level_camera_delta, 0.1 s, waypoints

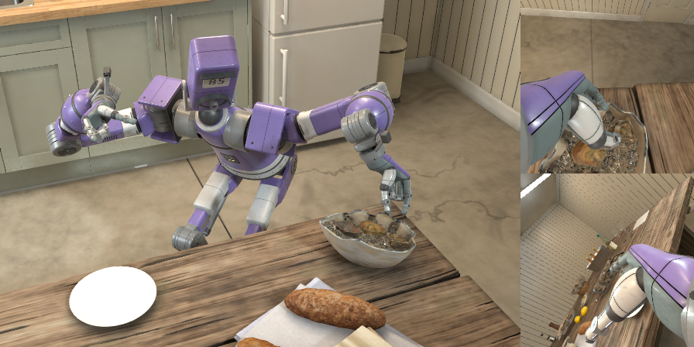R -368 818 1460, 71 4 -71, -71 5 -71, 72, tips 15 -12 123, 16 105 124, 6 44 75, -10 40 66. L 330 951 1309, 1 78 -63, -80 -37 -47, 27, tips 15 -17 124, 15 -76 125, 6 -43 74, -10 -40 66. Camera 1099, 0 54 84, 100 0 0

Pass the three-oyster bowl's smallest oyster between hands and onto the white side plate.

R500500500500500500499t500500500i500500500m500499501r500500500 L499503499500500500500t500500500i500500500m499500500r500500500
